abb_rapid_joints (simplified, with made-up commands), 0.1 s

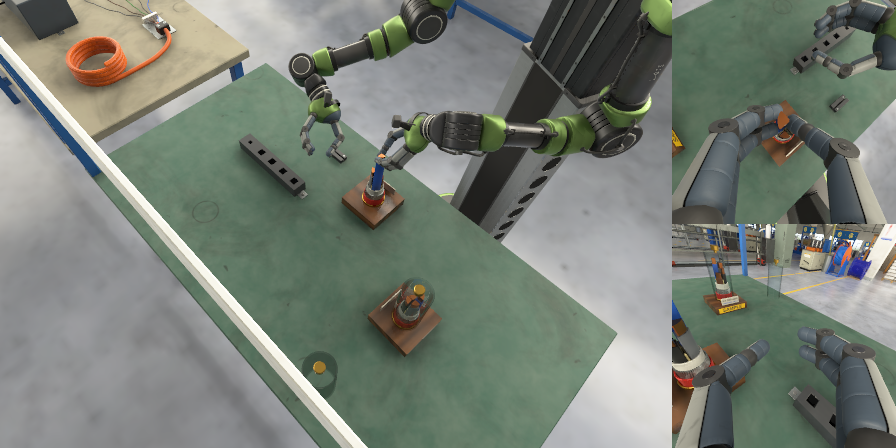R joints 10 13 63 63 -106 -23, 556 -76 180, 44 86 -27, 89 -39 23, 31, tips 0 -25 145, 12 23 147, -12 24 147. L joints -14 -19 121 47 -76 67, 433 39 226, 57 -24 -79, -37 -93 1, 4, tips 0 10 145, 12 -10 146, -12 -12 145. Torso joints 842. Base. Camera 813 612 1039, -21 -46 -86, -93 38 3
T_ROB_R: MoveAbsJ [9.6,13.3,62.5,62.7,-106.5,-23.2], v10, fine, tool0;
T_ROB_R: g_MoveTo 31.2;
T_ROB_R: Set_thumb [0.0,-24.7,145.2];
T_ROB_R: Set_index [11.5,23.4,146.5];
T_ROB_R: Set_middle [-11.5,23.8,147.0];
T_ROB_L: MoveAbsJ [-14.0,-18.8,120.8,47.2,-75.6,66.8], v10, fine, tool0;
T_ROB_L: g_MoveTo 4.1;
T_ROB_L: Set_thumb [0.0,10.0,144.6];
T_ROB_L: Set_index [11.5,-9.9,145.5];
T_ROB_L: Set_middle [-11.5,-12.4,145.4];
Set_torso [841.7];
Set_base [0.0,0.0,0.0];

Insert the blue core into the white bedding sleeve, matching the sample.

T_ROB_R: g_MoveTo 31.3;
T_ROB_R: Set_thumb [0.0,-24.7,145.1];
T_ROB_R: Set_index [11.5,22.7,146.6];
T_ROB_R: Set_middle [-11.5,23.8,147.1];
T_ROB_L: MoveAbsJ [-13.9,-19.1,115.8,48.4,-72.0,62.6], v200, fine, tool0;
T_ROB_L: g_MoveTo 0.0;
T_ROB_L: Set_thumb [0.0,-17.5,129.3];
T_ROB_L: Set_index [11.5,14.2,132.1];
T_ROB_L: Set_middle [-11.5,13.0,131.8];
Set_base [0.1,0.2,0.0];
